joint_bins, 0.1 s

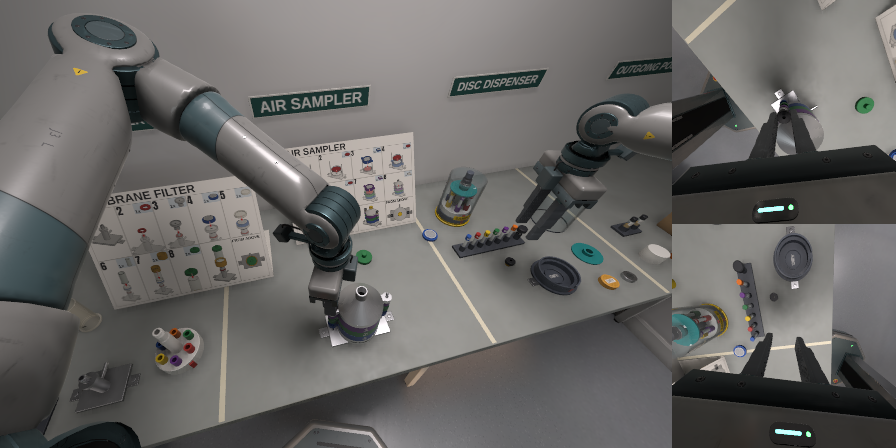R joints 105 57 -111 98 -83 81 -56, 606 -399 215, 0 1 -100, -100 -9 0, 42. L joints 105 17 -117 132 86 -64 -162, 398 44 151, 0 0 -100, 100 -8 0, 24. Torso joints 751. Base. Camera 136 7 676, 68 7 -73, 11 -99 0

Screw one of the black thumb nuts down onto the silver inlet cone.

128 128 128 128 128 128 128 84 128 128 128 128 128 128 127 25 128 128 128 128
